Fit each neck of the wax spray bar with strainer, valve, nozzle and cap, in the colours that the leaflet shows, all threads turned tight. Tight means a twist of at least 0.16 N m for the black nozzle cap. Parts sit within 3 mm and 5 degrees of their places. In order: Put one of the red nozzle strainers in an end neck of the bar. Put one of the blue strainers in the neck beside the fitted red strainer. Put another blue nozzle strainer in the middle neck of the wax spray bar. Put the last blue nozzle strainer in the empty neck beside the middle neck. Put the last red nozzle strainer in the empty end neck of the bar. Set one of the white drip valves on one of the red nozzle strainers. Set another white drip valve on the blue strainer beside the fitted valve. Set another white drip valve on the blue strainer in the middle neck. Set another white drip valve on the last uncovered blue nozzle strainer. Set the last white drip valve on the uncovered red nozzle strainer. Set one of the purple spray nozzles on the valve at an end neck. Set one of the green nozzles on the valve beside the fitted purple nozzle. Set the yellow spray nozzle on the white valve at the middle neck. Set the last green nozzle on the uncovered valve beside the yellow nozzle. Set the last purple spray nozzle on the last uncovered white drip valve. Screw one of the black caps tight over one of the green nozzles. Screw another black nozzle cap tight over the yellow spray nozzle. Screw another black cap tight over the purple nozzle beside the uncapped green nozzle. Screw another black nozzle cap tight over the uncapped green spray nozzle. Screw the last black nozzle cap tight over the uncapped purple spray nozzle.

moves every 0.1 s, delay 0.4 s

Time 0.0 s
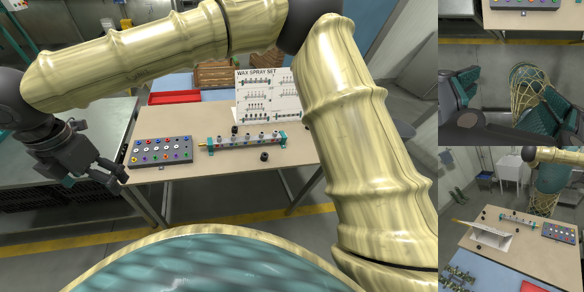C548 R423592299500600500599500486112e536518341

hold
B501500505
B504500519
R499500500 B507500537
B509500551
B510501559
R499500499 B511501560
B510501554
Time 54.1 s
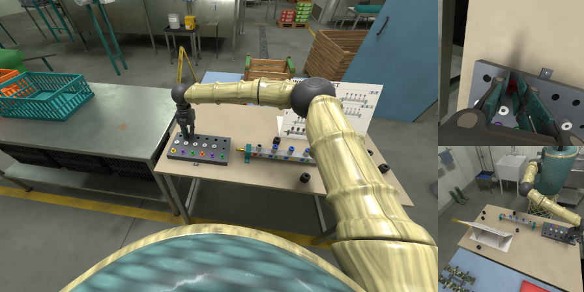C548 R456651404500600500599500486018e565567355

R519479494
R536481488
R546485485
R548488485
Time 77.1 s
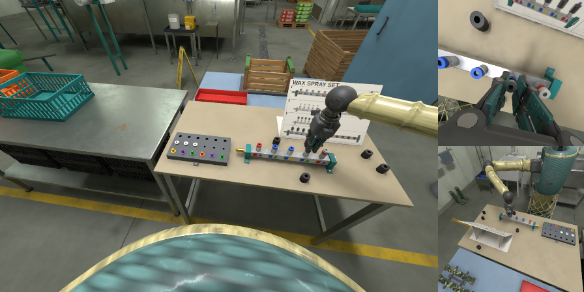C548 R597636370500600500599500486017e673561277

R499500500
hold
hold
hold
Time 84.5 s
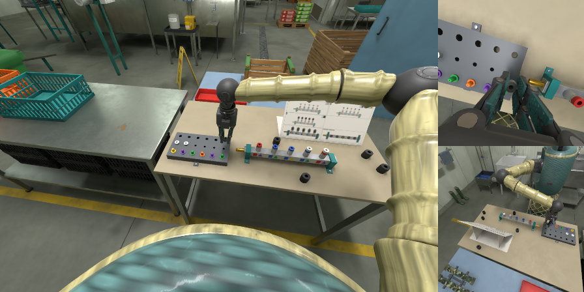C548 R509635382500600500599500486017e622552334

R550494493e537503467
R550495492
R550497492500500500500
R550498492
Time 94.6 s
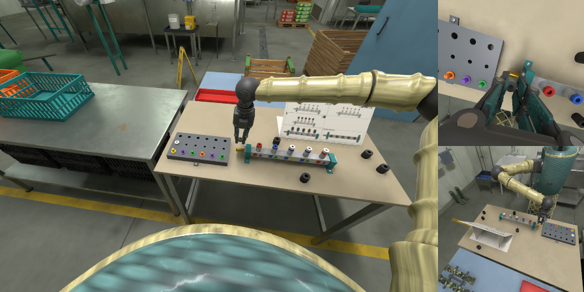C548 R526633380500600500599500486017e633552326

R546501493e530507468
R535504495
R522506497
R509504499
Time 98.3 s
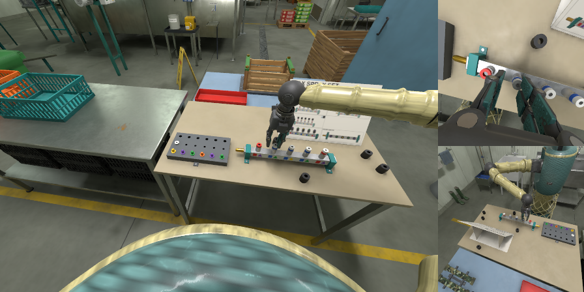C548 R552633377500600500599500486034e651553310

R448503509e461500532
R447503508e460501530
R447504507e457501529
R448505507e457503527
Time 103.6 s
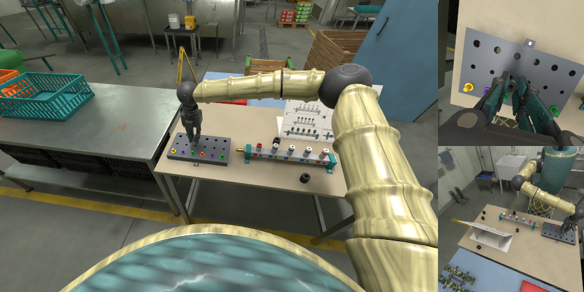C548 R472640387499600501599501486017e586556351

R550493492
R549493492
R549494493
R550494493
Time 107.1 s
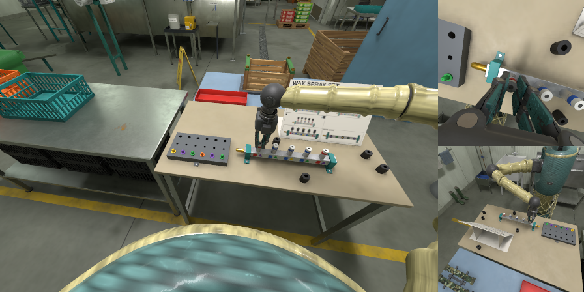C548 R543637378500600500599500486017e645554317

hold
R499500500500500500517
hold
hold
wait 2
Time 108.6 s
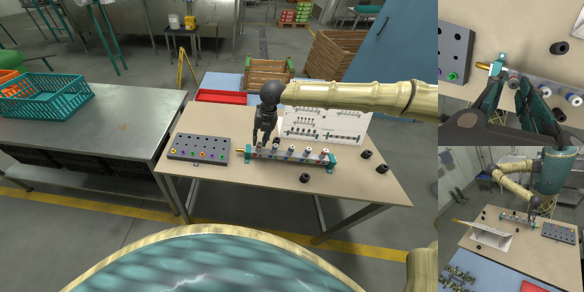C548 R537633377500600500599500486028e639551321

R451509495e461503526
R451510495e462504524
R454511495e462506522
R459512496
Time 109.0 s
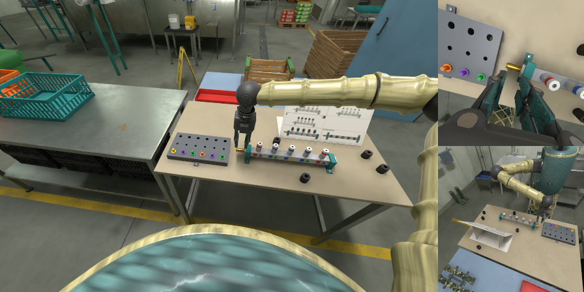C548 R516635375500600500599500486028e624551333

R470512497
R482510498
R492506499
hold
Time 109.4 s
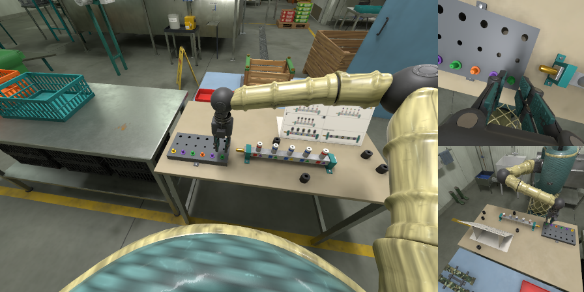C548 R495640372500600500599500486028e607553343

hold
hold
R500508500
R500515501
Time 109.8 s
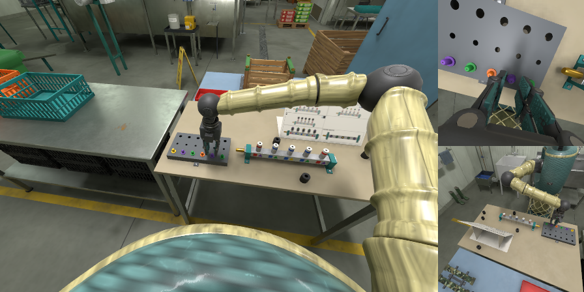C548 R488644371500600500599500486028e602555345

R500517501
R501514500
R500508499
R500503500
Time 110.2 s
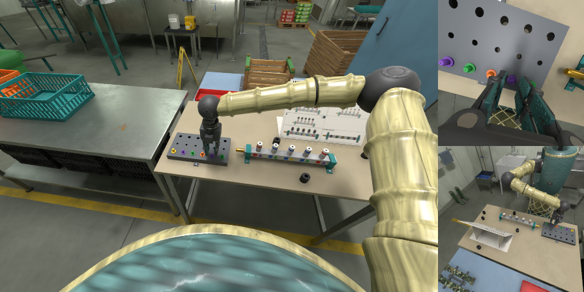C548 R488647371500600500599500486028e602556345

hold
R500500500500500500472
hold
hold
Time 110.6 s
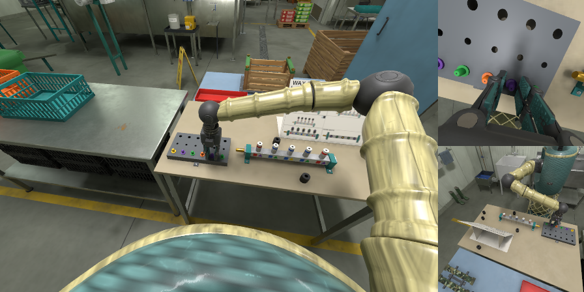C548 R488651372500600500599500486028e602558346

hold
hold
hold
hold
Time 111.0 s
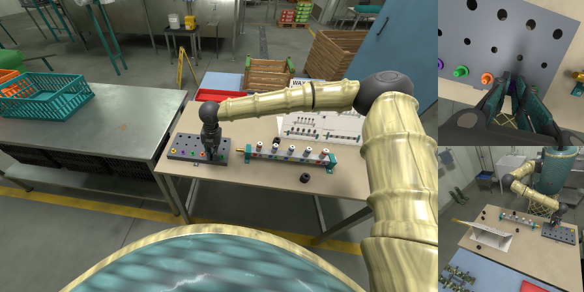C548 R488651372500600500599500486007e602558346

hold
R500493500
R502484499
R513475499
R527469499e528486485
R540471498
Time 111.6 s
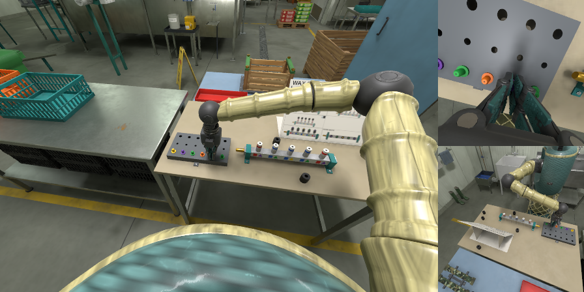C548 R488650372500600500599500486006e602558346

R547478497
R550484497
R551487498
R551488498e542499469
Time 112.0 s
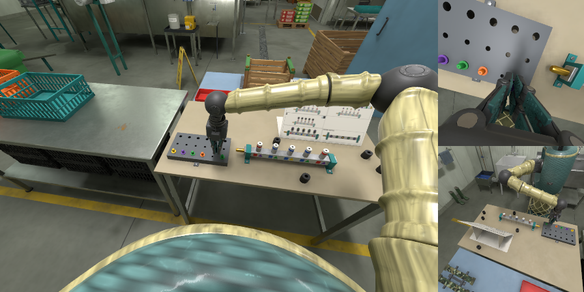C548 R499638371499600501599501486006e613552339

R552490498
R552492498
R551492498
R552494498
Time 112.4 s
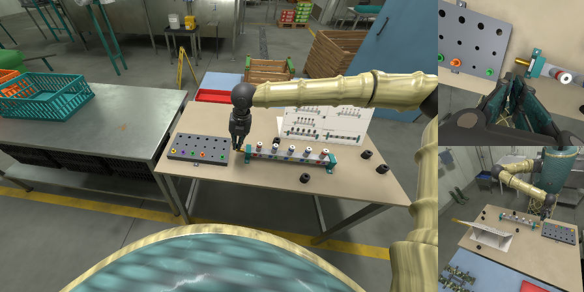C548 R522632371499600500599501486006e633549326

R552495498e533507464
R552495498
R552496498
R552496497
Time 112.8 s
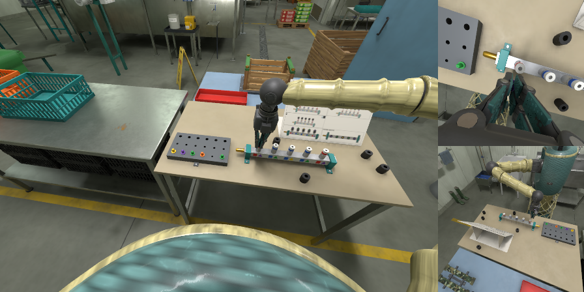C548 R545628370500600500599501486006e650549310

R552496498
R552498498
R552500498500500500500e520510464
R552500498e519512464
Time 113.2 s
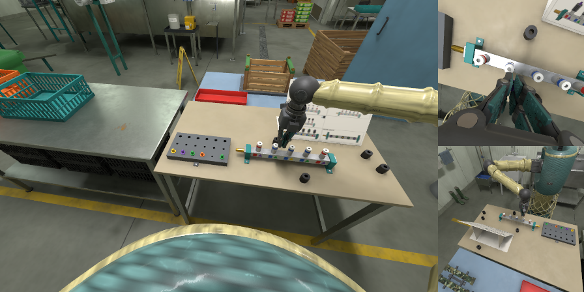C548 R569626369500600500599500486006e663552293

R552501498e515510468
R549504498e513508470
R544506498e510509475
R533508499
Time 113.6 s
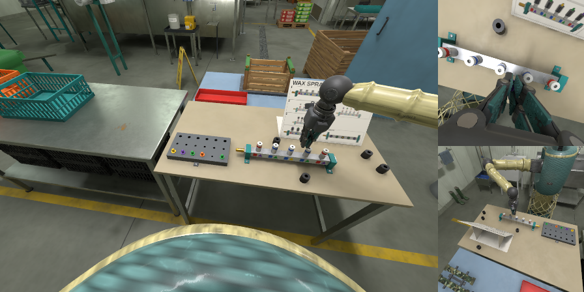C548 R593626369499600500599501486006e672556277

R520510499
R509506500
hold
hold
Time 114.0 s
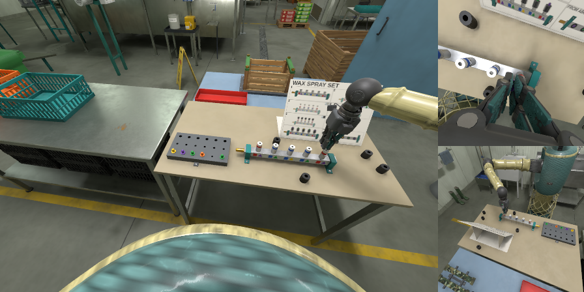C548 R612629368499600500599501486006e677560266

hold
R499500500
hold
hold
hold
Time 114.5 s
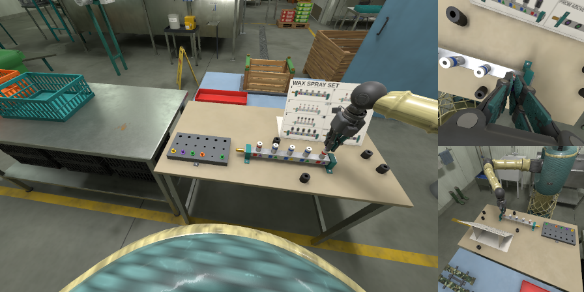C548 R615630368500600500599500486006e677561265

R499501500
R499503500
R500504500
R500504500
R499504500
R499504500
R499504500
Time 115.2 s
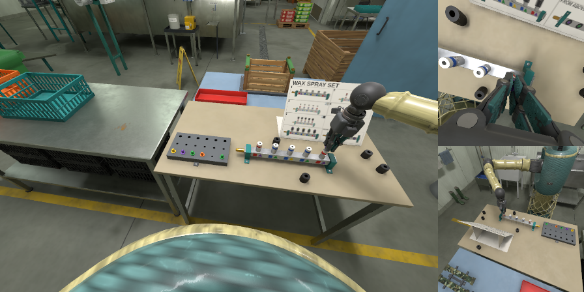C548 R615631368500600500599500486006e677561265

R499504500
R499503500
R499500500
hold
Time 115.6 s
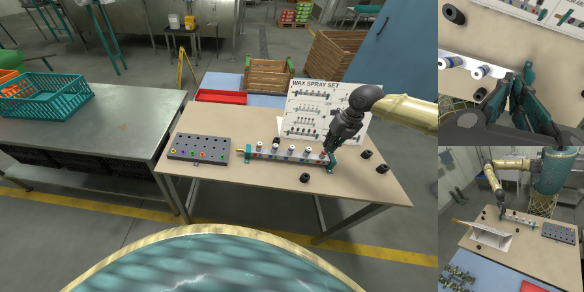C548 R615633368500600500599500486006e677561265

hold
hold
hold
hold
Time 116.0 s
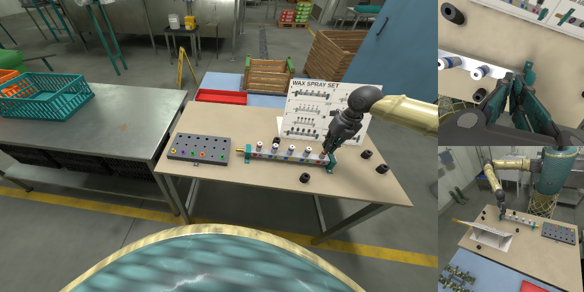C548 R615634368500600500599500486006e677561265

R500500500500500500522
hold
hold
R499499499
hold
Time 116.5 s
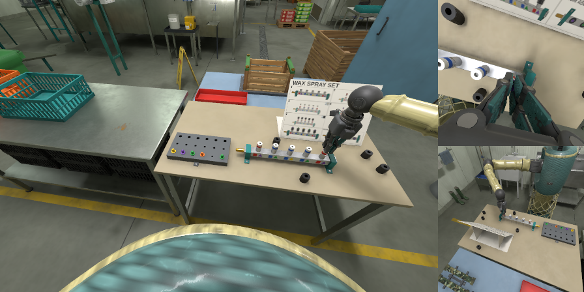C548 R615634368500600500599500486008e677561265

hold
hold
R500490500
R496482500
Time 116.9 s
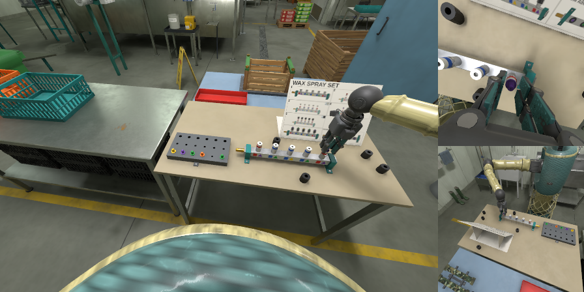C548 R615634368500600500599500486028e677561265

R478483501
R458489501
R449494502
R447498502e487492531
R448500501e485494533
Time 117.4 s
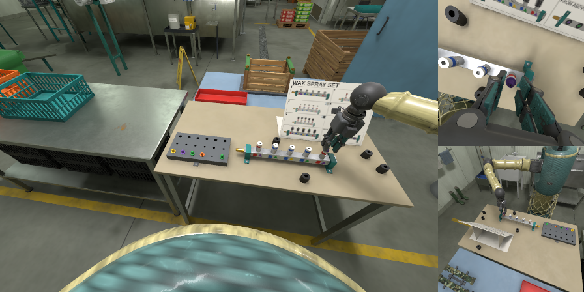C548 R613629368499600500599501486028e676559267

R448502501e483493534
R448501501e481493535
R448502501e479495536
R448503502
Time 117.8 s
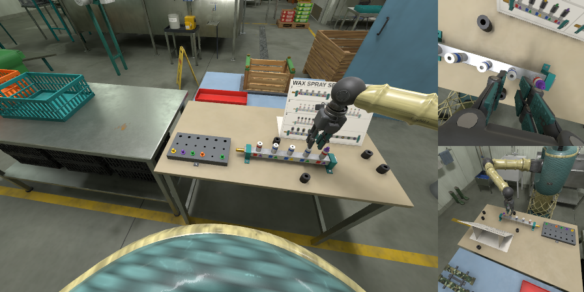C548 R591627369500600500599500486028e670555280

R448504501
R448503501
R448504501500500500500
R448505502e468499537
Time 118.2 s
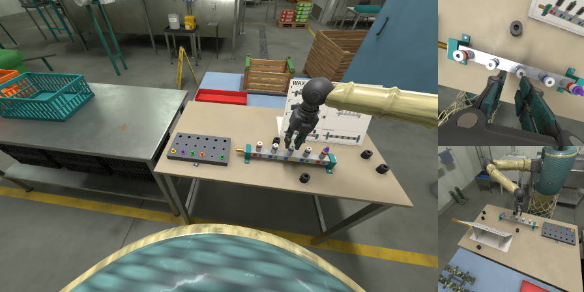C548 R568628369500600500599500486028e661552297

R449506502
R450507502
R449507501
R449509501e462504532
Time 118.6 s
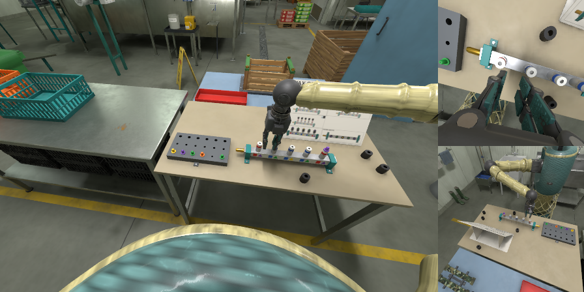C548 R545630369500600500599500486028e647549313

R450512501
R453515502
R458517501
R471517501
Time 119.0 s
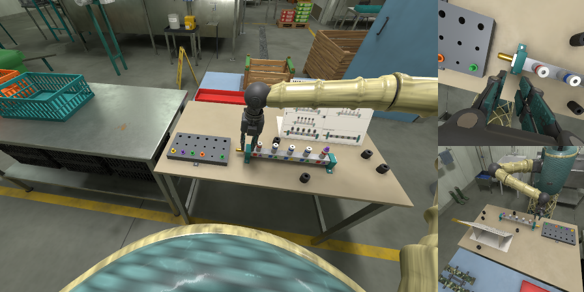C548 R522633369500600500599500486028e630549328

R485515500
R495509500
hold
hold
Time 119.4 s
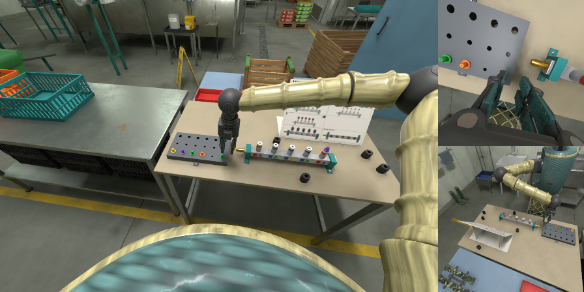C548 R502640370500600500599500486028e615552339

hold
hold
R501500500
hold
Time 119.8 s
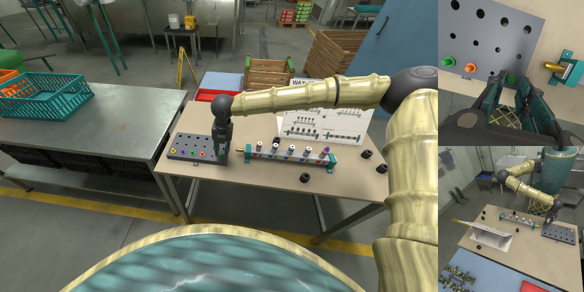C548 R500643370500600500599500486028e613553340

hold
hold
R500507500
R500515500
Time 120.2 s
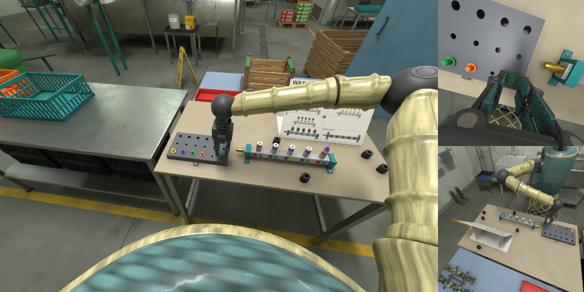C548 R500643370500600500599500486028e614553340

R500518500e499513503
R500515500
R500509500
hold
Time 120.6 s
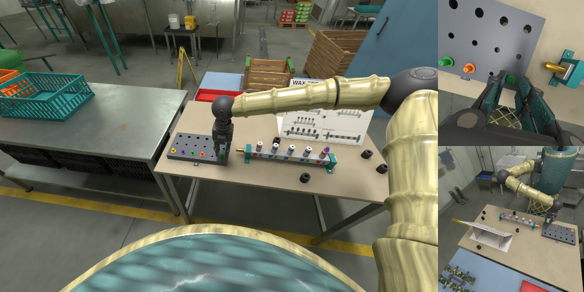C548 R500646370500600500599500486028e613555340

hold
R500500500500500500472
hold
hold
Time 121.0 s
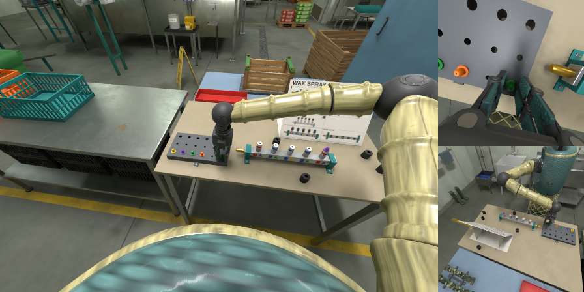C548 R500651370500600500599500486028e613558341

hold
hold
hold
R500493500
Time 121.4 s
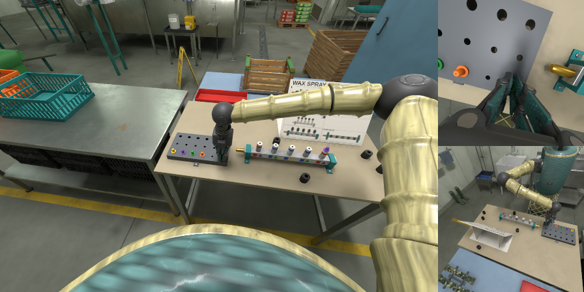C548 R500651370500600500599500486007e613558341

R502484499
R512474499
R523467499
R535469499
R543476499e536492474
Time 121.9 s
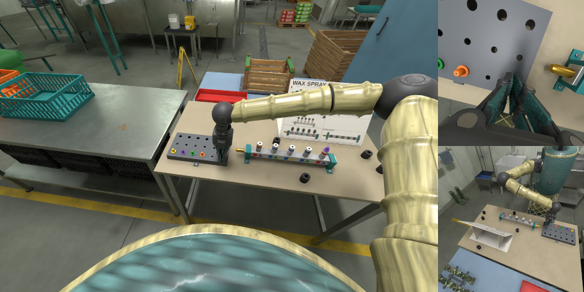C548 R500649370500600500599500486006e614556340

R547482500
R548485500
R548488499
R549490499
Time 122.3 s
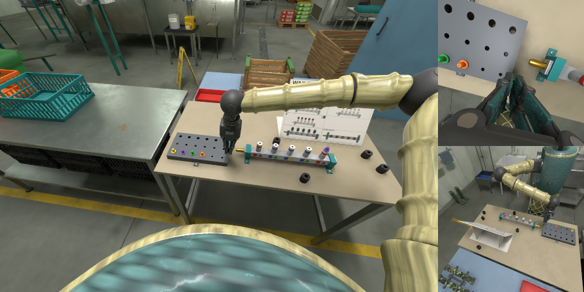C548 R512636370499600501599501486006e627550331

R550491500e534502466
R550492500e532505466
R549494500e530505466
R549495499
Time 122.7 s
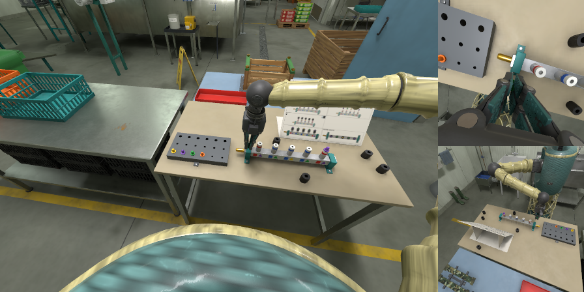C548 R534630370499600500599501486006e644548316

R550496499
R550497500
R550499500
R549501500
